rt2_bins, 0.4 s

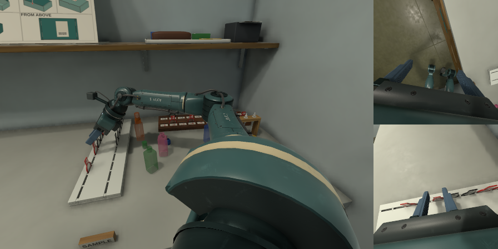R 572 -391 82, 58 41 -70, 59 -81 1, 32. L 520 169 247, 0 0 -100, 0 -100 0, 110. Base. Head -67 29. Camera 65 -83 407, 34 -80 -49, -92 -39 0

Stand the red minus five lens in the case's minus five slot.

0 128 128 120 128 128 129 180 128 128 128 128 128 128 0 128 128 128 128 128
